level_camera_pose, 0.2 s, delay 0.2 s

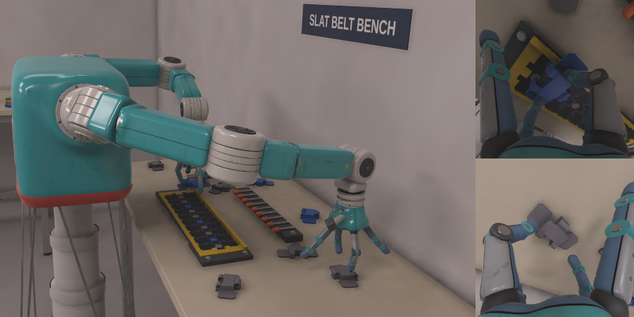R 250 537 1072, 0 100 0, -16 0 99, 62, tips 0 -38 123, 94 0 111, 0 37 123, -94 0 111. L -112 521 1500, 1 100 1, 95 -1 31, 37, tips 0 24 122, 85 0 118, 0 -27 122, -75 0 121. Base. Camera 586, 1 29 96, 100 -3 0
R563634518500600500484500599062t500500500i500500500m500500500r500500500 L472630625501600501595499531037t500500500i500500500m500500500r500500500 B500500500

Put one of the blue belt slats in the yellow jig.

R562634518500600500484500599062t500501500i503500497r497500497 L468633609501600501594499535022t500475486m500536477
